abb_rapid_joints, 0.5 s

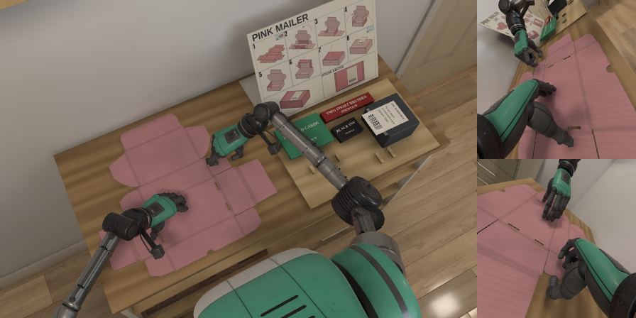R joints 54 31 -38 67 89 -79 -71, 568 -149 814, 1 14 -99, 8 99 14, 24, tips 16 19 106, 16 74 108, 6 43 74, -10 40 66, -21 39 59. L joints 60 48 -67 106 77 -52 -22, 472 68 814, 3 -3 -100, -34 94 -4, 96, tips 15 14 122, 21 -106 124, 4 -105 125, -13 -107 122, -28 -104 102. Torso joints 228. Base. Camera 38 92 2004, 39 -21 -90, -46 -89 1
T_ROB_R: MoveAbsJ [54.0,30.9,-37.8,67.4,88.9,-78.8,-70.6], vmax, fine, tool0;
T_ROB_R: g_MoveTo 24.5;
T_ROB_R: Set_thumb [16.4,19.4,106.2];
T_ROB_R: Set_index [16.4,74.4,107.8];
T_ROB_R: Set_middle [5.9,43.4,74.2];
T_ROB_R: Set_ring [-9.7,40.3,66.0];
T_ROB_R: Set_little [-20.9,38.9,59.4];
T_ROB_L: MoveAbsJ [59.8,48.3,-67.4,105.8,77.1,-52.0,-22.2], vmax, fine, tool0;
T_ROB_L: g_MoveTo 96.0;
T_ROB_L: Set_thumb [14.9,13.9,122.4];
T_ROB_L: Set_index [21.1,-105.7,124.2];
T_ROB_L: Set_middle [4.4,-104.8,125.1];
T_ROB_L: Set_ring [-12.5,-106.9,121.6];
T_ROB_L: Set_little [-28.1,-104.4,102.2];
Set_torso [228.1];
Set_base [0.0,0.0,0.0];

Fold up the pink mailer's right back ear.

T_ROB_R: MoveAbsJ [54.4,29.2,-38.2,63.7,88.4,-78.2,-72.9], vmax, fine, tool0;
T_ROB_R: g_MoveTo 24.3;
T_ROB_R: Set_thumb [16.2,19.1,106.8];
T_ROB_R: Set_index [15.9,74.2,107.8];
T_ROB_R: Set_middle [5.9,43.3,74.7];
T_ROB_R: Set_ring [-9.8,40.5,66.5];
T_ROB_R: Set_little [-20.6,38.9,59.4];
T_ROB_L: MoveAbsJ [59.6,46.9,-68.7,103.5,76.4,-52.9,-22.5], vmax, fine, tool0;
T_ROB_L: Set_thumb [15.9,8.4,124.3];
T_ROB_L: Set_middle [3.4,-110.4,126.1];
Set_torso [227.1];
